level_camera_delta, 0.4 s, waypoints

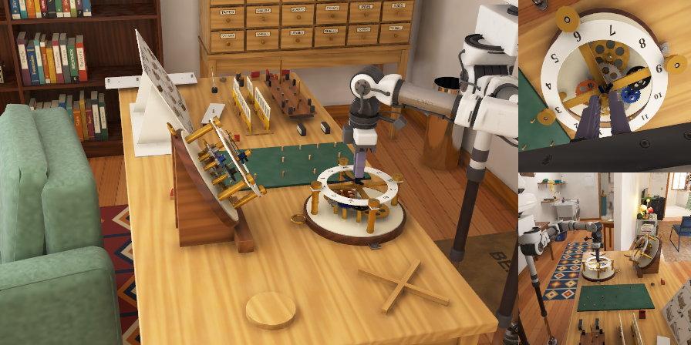R 253 716 1345, 0 100 0, 3 0 -100, 14. Base. Camera 848, 1 48 88, 100 -2 0

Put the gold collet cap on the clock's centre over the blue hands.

R500501500500500500515 B500500500
